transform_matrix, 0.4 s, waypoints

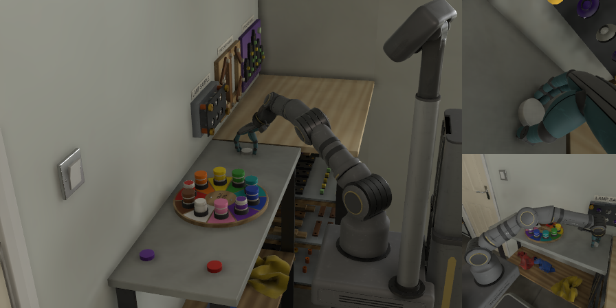R 503 -430 12, 0 0 -100, 97 -23 0, 48, tips 13 9 104, 17 69 105, 4 70 105. Base. Camera -4 1459 952, 26 -86 -44, -96 -27 -4
matrix: 0.232 0.973 0.002 0.503 0.973 -0.232 0.001 -0.430 0.002 0.001 -1.000 0.012; gripper: 0.048; thumb: 0.013 0.009 0.104; index: 0.017 0.069 0.105; middle: 0.004 0.070 0.105
base: 0.000 0.000 0.000

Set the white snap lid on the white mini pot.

matrix: 0.232 0.973 0.001 0.503 0.973 -0.232 0.002 -0.429 0.002 0.000 -1.000 0.018; gripper: 0.018; thumb: 0.015 0.040 0.098; index: 0.017 0.048 0.101; middle: 0.004 0.057 0.103
